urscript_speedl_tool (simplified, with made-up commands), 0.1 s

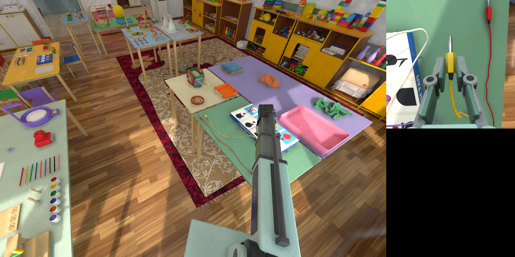R 425 774 554, 17 95 -27, -89 3 -46, 14. Base. Camera 944, 0 75 66, 100 0 0

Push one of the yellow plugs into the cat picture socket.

speedl(in_tool([-0.086, -0.184, -0.102, 0.01, -0.72, 0.09]), a=5)
rq_move(255)
set_base([0.000, 0.000, 0.00])
